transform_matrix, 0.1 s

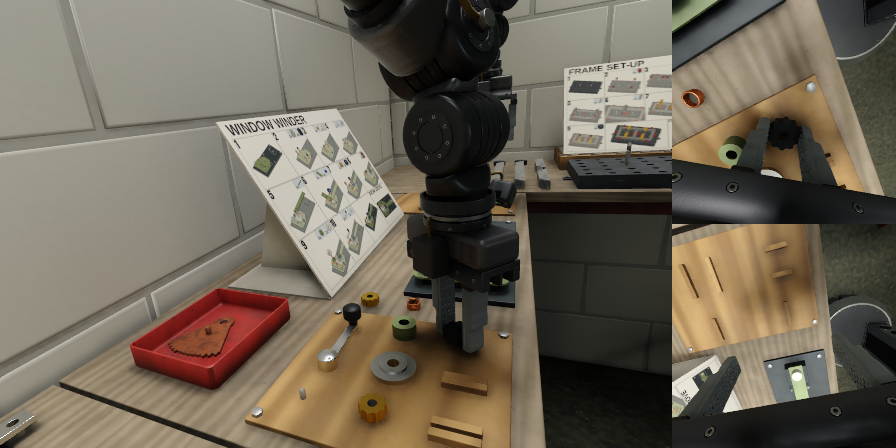R 485 -323 1032, 0 0 -100, -98 -20 0, 100. L 359 199 885, 0 0 -100, -88 48 1, 31. Base. Camera 236 549 1126, 59 -75 -29, -80 -59 -11
right matrix: 0.203 -0.979 -0.001 0.485 -0.979 -0.203 0.003 -0.323 -0.003 0.000 -1.000 1.032; gripper: 0.100
left matrix: -0.477 -0.879 -0.005 0.359 -0.879 0.477 0.002 0.199 0.001 0.005 -1.000 0.885; gripper: 0.031
base: 0.000 0.000 0.000

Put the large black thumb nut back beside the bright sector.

right matrix: 0.203 -0.979 0.000 0.484 -0.979 -0.203 0.003 -0.323 -0.003 -0.001 -1.000 1.033
left matrix: -0.383 -0.924 0.002 0.364 -0.924 0.383 -0.004 0.181 0.003 -0.003 -1.000 0.915; gripper: 0.000
